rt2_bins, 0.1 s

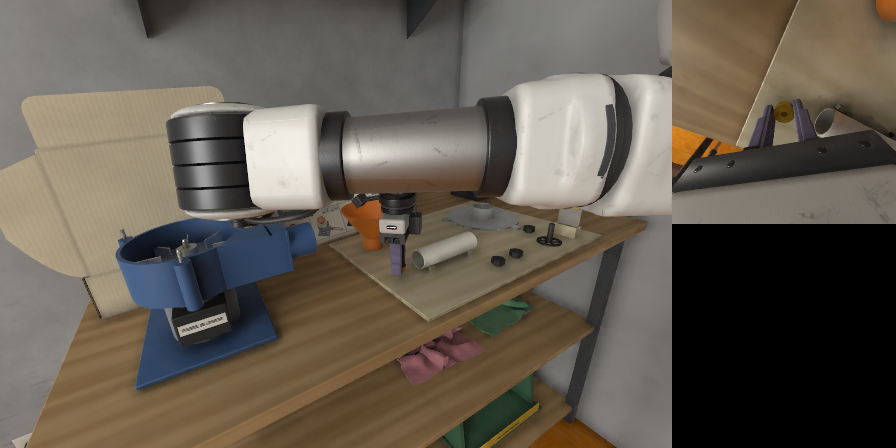R 635 -25 40, -1 0 -100, 66 -75 -1, 26. Base. Camera 186 326 362, 84 -40 -36, -46 -88 -9

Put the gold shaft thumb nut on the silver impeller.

0 128 130 145 128 128 128 255 128 128 128
